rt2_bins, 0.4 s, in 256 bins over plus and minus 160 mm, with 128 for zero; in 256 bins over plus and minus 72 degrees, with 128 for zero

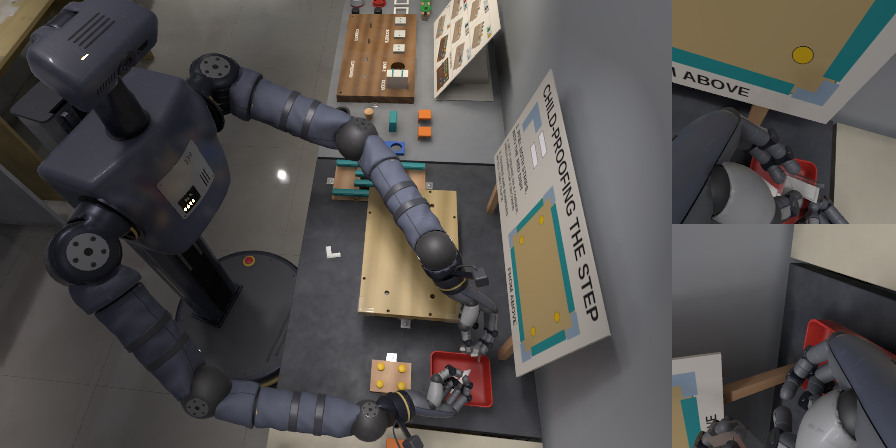R 746 -94 116, 35 92 18, 68 -12 -73, 0, tips 17 36 107, 19 58 108, 6 43 74, -10 40 66, -21 39 60. L 749 -54 162, 21 -75 -62, -73 -54 41, 12, tips 14 -34 124, 23 -60 125, 6 -61 125, -10 -43 56, -22 -42 51. Base. Camera 646 -363 1035, -26 47 -85, 92 38 -7

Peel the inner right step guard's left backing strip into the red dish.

0 128 128 128 128 128 128 253 128 128 128 128 128 128 128 128 128 128 128 128 128 128 128 134 128 125 129 128 128 255 128 128 128 128 128 128 128 128 128 128 128 128 128 128 128 128 128 128
